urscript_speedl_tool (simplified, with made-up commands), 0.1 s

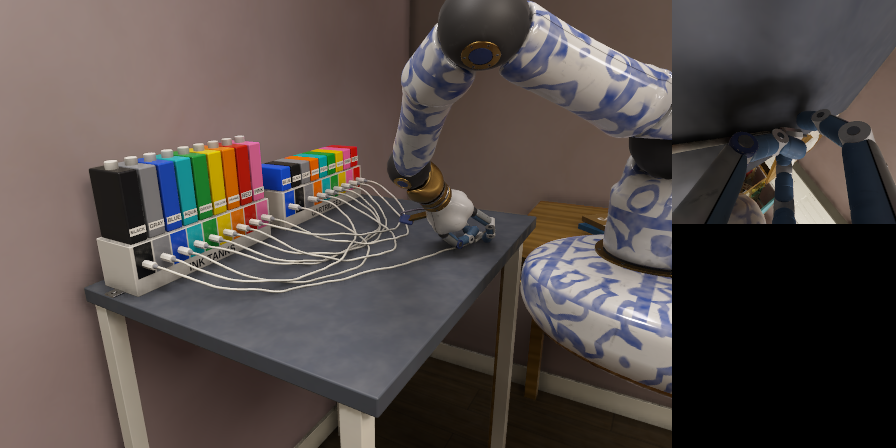R 265 345 931, 59 69 42, 56 -72 40, 24, tips 0 14 127, 20 12 147, -20 12 146. Base. Camera 352, -1 31 95, 100 4 0

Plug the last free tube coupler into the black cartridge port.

speedl(in_tool([0.000, 0.000, 0.000, 0.00, 0.00, 0.00]), a=5)
rq_move(222)
set_thumb([0.000, -0.023, 0.000])
set_index([-0.039, -0.024, 0.000])
set_middle([0.039, -0.024, 0.000])
set_base([0.000, 0.000, 0.00])
